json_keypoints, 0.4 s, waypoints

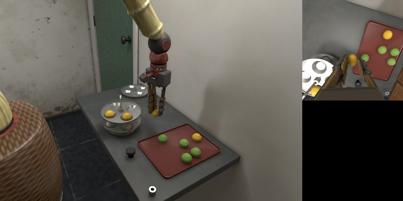R 591 -108 883, 1 -1 -100, 14 -99 1, 30. Base. Camera 87 -620 1323, 59 64 -49, 75 -66 4
{"arm": {"points": [590.0, -106.1, 1002.7, 587.0, -83.0, 882.4, 594.2, -132.3, 883.1]}, "base": [0.0, 0.0, 0.000]}

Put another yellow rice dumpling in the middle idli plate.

{"arm": {"points": [556.2, -10.6, 1018.0, 551.7, 12.1, 897.9, 559.5, -35.2, 898.2]}, "base": [0.2, 0.2, 0.000]}
